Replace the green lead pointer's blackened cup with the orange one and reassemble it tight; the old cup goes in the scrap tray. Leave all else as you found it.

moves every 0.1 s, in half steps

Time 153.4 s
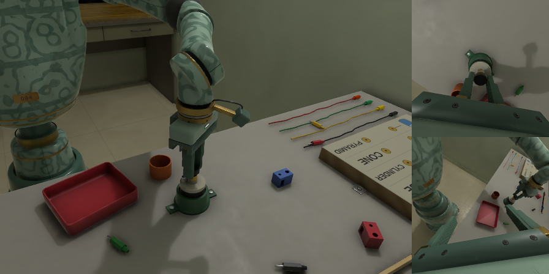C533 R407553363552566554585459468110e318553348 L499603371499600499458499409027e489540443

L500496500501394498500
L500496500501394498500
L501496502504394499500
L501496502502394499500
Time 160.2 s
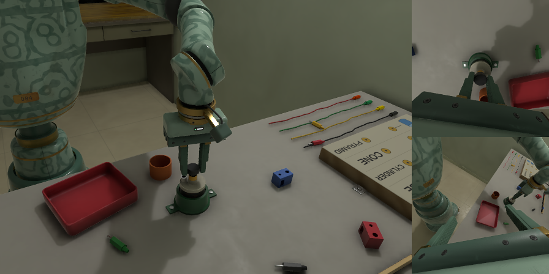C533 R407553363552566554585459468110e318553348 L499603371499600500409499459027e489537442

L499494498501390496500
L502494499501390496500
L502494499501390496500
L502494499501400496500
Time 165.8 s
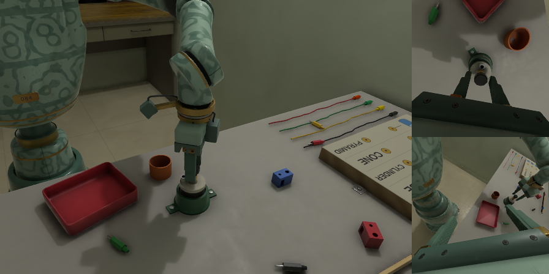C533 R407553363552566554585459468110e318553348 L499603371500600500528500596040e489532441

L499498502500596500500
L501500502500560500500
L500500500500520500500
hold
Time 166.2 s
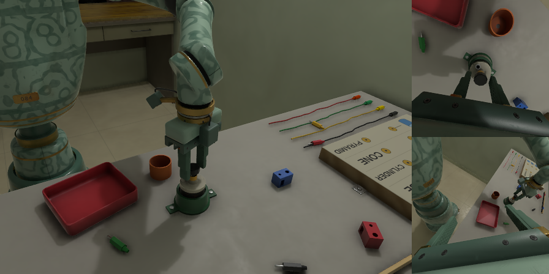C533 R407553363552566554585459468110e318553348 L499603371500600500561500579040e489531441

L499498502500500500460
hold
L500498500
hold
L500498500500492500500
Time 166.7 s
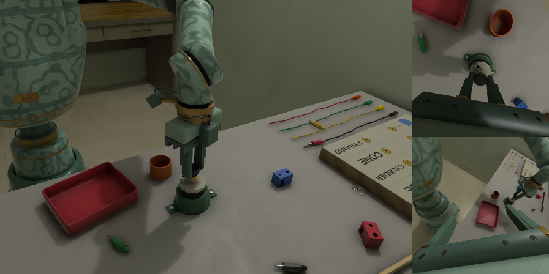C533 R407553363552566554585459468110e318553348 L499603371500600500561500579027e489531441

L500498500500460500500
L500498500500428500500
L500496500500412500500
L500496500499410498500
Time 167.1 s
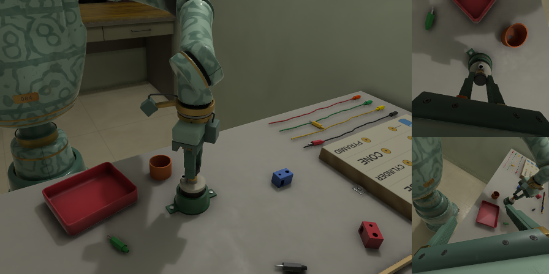C533 R407553363552566554585459468110e318553348 L499603371500600500519500598027e489531441

L500496500499408498500
L500496500500410500500
L500494500499410498500
L500494500499410498500
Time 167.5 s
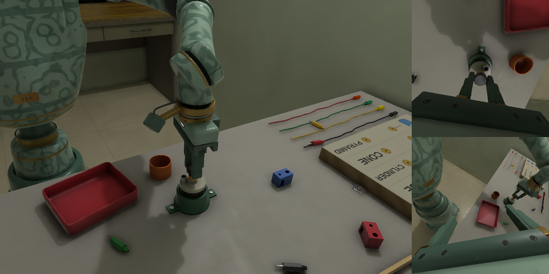C533 R407553363552566554585459468110e318553348 L499603371500600500451500587027e489532441

L500494500499410498500e501512502
L500494500499410498500
L500494500499410498500
L500494500499414498500
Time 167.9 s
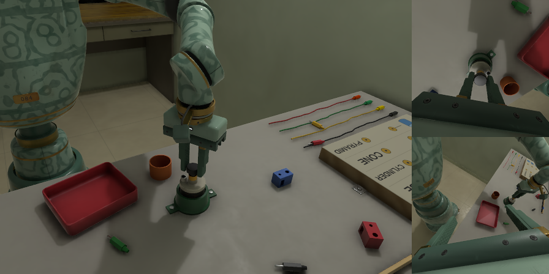C533 R407553363552566554585459468110e318553348 L499603371500600500410499544027e489535442

L498494501499448498500
L498498501499482498500
L500500500
hold
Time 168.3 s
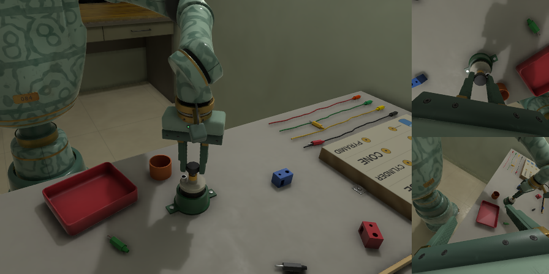C533 R407553363552566554585459468110e318553348 L499602371501600500401501512027e489535442

L500498500
L500488500
L496476499500498500500
L480470489500490500500
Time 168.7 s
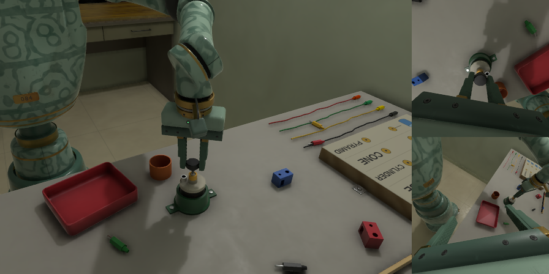C533 R407553363552566554585459468110e318553348 L499599371501600500401501511027e490534442

L463474477500480500500
L450486466500472500500
L447500462500468500500
L445508463500466500500
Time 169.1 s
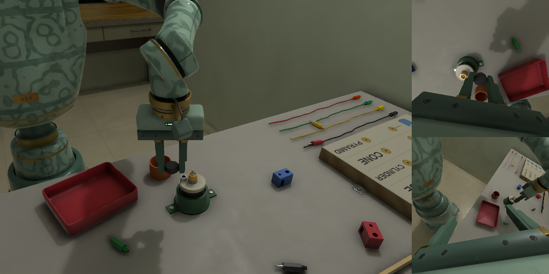C533 R407553363552566554585459468110e318553348 L489597364500600500400500492027e485533435

L445514465498468501500
L448534466498470501500
L455558471499474498500
L472578481499484498500
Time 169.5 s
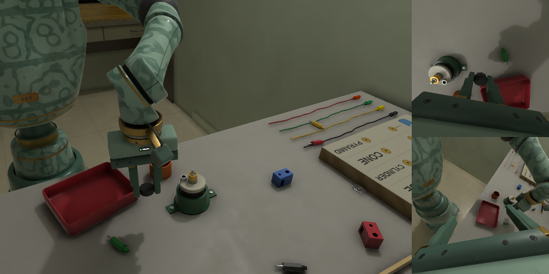C533 R407553363552566554585459468110e318553348 L477607356500600501405501468027e477538428

L490584494500494500500
L498574501
L501554502
L501536502
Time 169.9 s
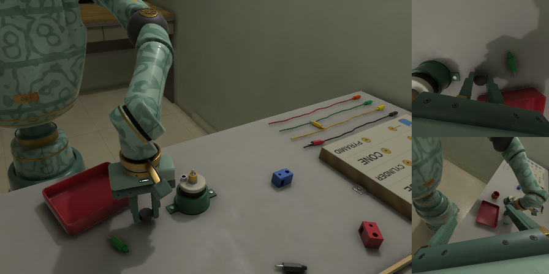C533 R407553363552566554585459468110e318553348 L477621356500600501406500467027e470547425

L498522501
L500510500
hold
L501502502
hold
L501502502500500500513
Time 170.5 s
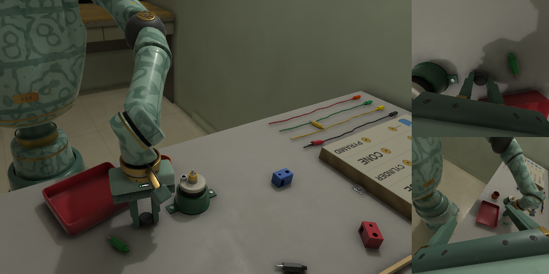C533 R407553363552566554585459468110e318553348 L477623356500600500406500467027e469549425

hold
hold
hold
L498494501
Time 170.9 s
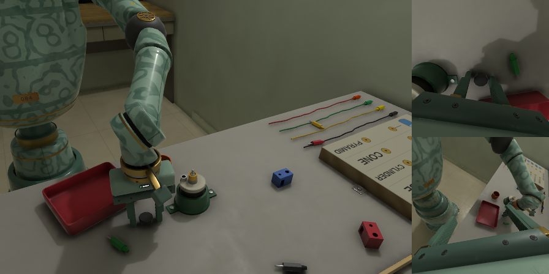C533 R407553363552566554585459468110e318553348 L477624356500600500406500467040e469549425

L500476500498500499500
L502454499495500497500
L503430497486500495500
L503412497478500494500
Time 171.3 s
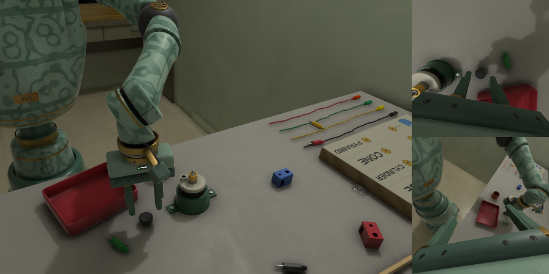C533 R407553363552566554585459468110e318553348 L477612355503600493406500467040e476544429

L513410503473500491500
L528422513470500489497
L549446528468500490500e564494586
L563474543468500490500
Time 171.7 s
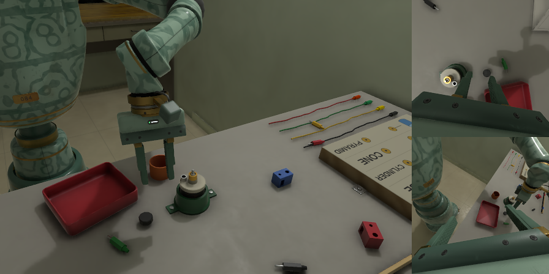C533 R407553363552566554585459468110e318553348 L485597359511595470406501466037e490538444

L576490552468500488500
L574498551468500490500
L554512539478500494500
L531522523488500495497
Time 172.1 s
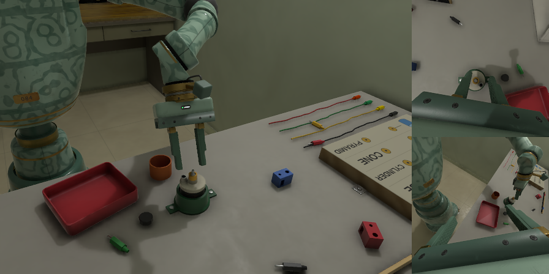C533 R407553363552566554585459468110e318553348 L499598369518586452406500466037e499542465

L513516509495500497500
L503506503
hold
hold
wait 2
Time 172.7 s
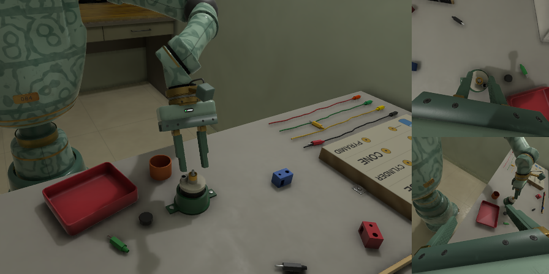C533 R407553363552566554585459468110e318553348 L500600370518585451406500466034e499544468

L498516501500500500496
L498532501
L498526501
L498508501
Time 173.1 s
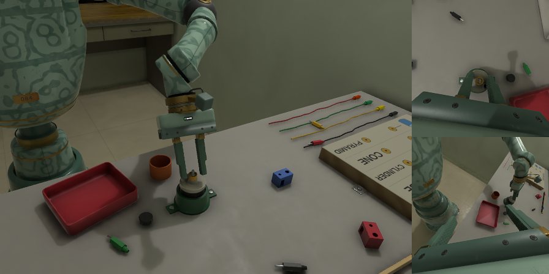C533 R407553363552566554585459468110e318553348 L500605369518585451406500466030e499546467

L499502502
hold
hold
L500498500500500500484
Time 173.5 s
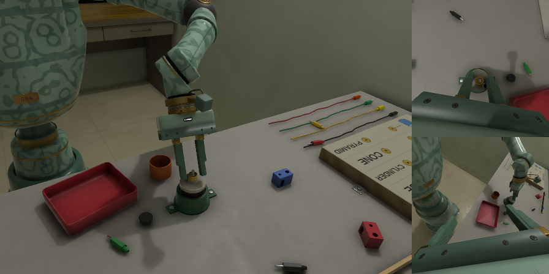C533 R407553363552566554585459468110e318553348 L500605370518585451406500466030e499546467

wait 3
L500500500500500500497
hold
hold
L498472501
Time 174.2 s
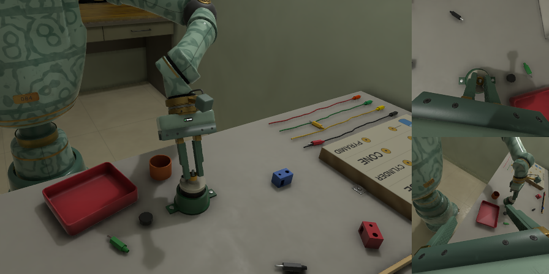C533 R407553363552566554585459468110e318553348 L500605370518585451406500466017e499546467

L503446505
L524448520498494501500
L546466540500488500500
L562490554500482500500
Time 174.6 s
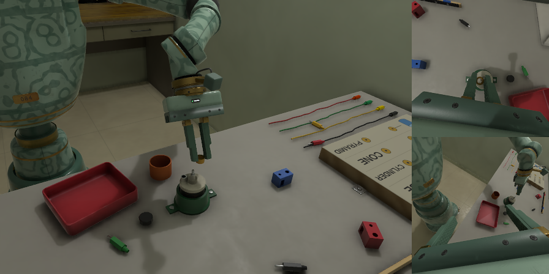C533 R407553363552566554585459468110e318553348 L505595374520585451408500462017e501541472

L568512561500480500500
L558540553500484500500
L546562540500488500500
L525578522500492500500
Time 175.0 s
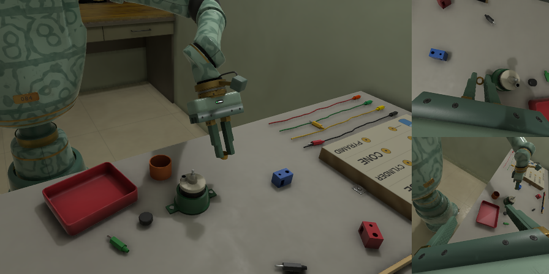C533 R407553363552566554585459468110e318553348 L517601384525585454412500452017e501544481

L508584508
L501572502
L498552501
L499534502
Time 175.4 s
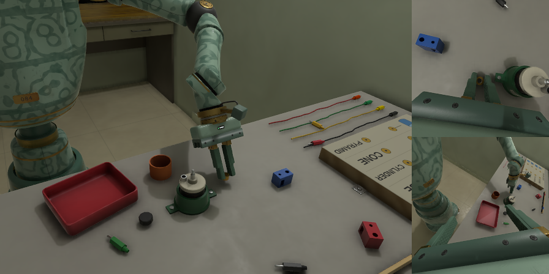C533 R407553363552566554585459468110e318553348 L519618386526585455414500449017e500551480

L499522502
L500510500
hold
hold
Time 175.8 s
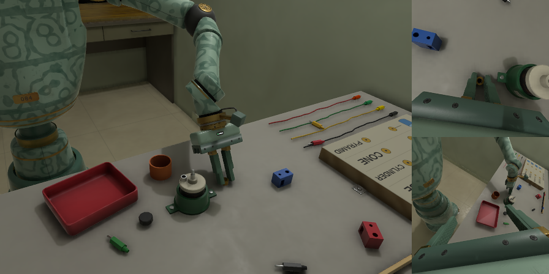C533 R407553363552566554585459468110e318553348 L519622386527585454414500449017e499552479

L498502501500500500513
hold
hold
hold
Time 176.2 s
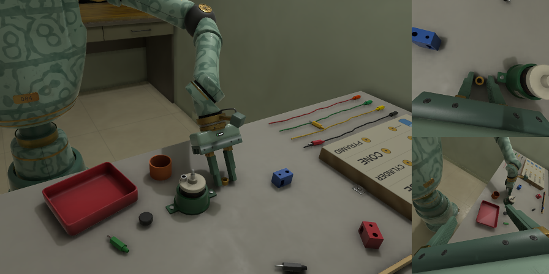C533 R407553363552566554585459468110e318553348 L519622386527585454414500449030e499552479

L501486502e504486499
L501466502500502500500
L500442500501504502500
L498422499502506501500
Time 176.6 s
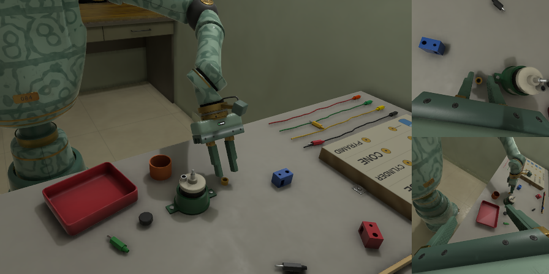C533 R407553363552566554585459468110e318553348 L519615386526585454413500451030e500548480

L490410494502510499508
L477410483500512500500
L460430465501512502524
L441464448502514501500
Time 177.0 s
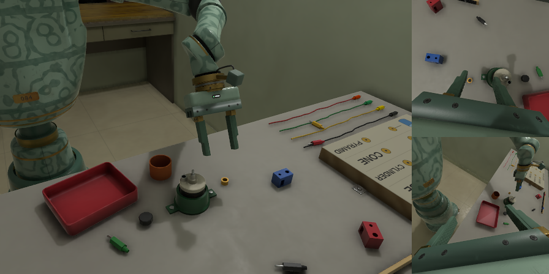C533 R407553363552566554585459468110e318553348 L514597382522585453409500458056e502541479

L432496439502514499516
L430516440500512500500
L447530456500508500500
L477540483
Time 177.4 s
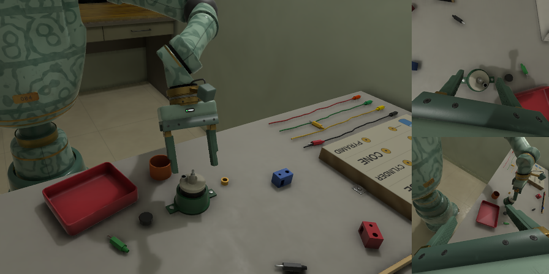C533 R407553363552566554585459468110e318553348 L500600370518586452406500466072e499544467

L495536497
L501514502
L499502502
hold
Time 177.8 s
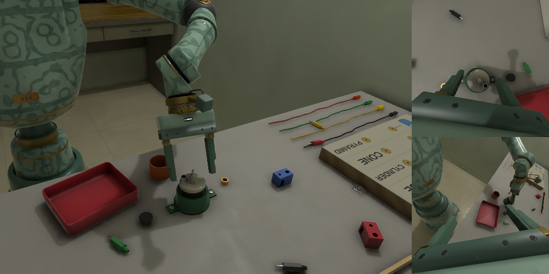C533 R407553363552566554585459468110e318553348 L500605370518586452406500466072e499546467

hold
L501516502501500502495
L501532502
L500524500
